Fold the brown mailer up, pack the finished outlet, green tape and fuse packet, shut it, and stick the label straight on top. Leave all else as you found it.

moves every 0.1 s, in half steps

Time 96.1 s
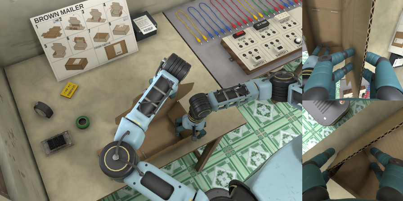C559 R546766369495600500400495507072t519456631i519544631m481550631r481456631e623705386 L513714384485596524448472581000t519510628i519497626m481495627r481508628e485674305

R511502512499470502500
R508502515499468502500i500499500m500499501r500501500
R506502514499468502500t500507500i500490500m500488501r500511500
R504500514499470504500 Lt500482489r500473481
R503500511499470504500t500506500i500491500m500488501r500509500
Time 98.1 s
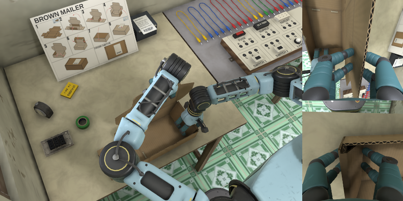C559 R545767374493600496413492451037t519474631i519528632m481526631r481473632e623701389 L513714384485596524448472581000t519510628i519497626m481495627r481508628e485674305

Ri500498499
Rm500498500
Rr500501499 Li500519489
hold
R504502501501500498500t500505499i500492498m500493498r500508498
R506502502504500495500t500515496i500478493m500478493r500523493
R506502502504500493500t500523491i500466485m500466485r500534485
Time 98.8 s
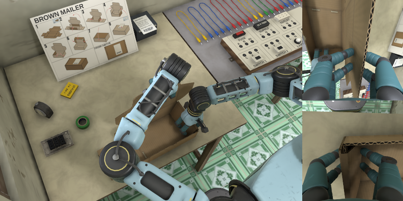C559 R545768375494600496413493451025t519478630i519520630m481520630r481479630e623701389 L513714384485596524448472581000t519510628i519497626m481495627r481508628e485674304

R504500501504500493500t500522490i500469484m500469484r500534482
R504502501i500475487m500475487r500532482
R504500499500500500500t500517492i500479489m500481490r500531482
R504502499t500516494i500480490
R506502502497500503500t500515494
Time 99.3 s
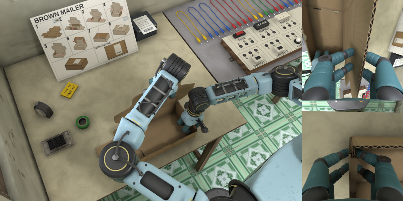C559 R546768375497600498413496451003t519489627i519509627m481508626r481488628e622701388 L513715384486596524449472581000t519510628i519498626m481495627r481508628e485674304

R506502502i500478488m500480489
R508500502
R508500502
hold
R506500502
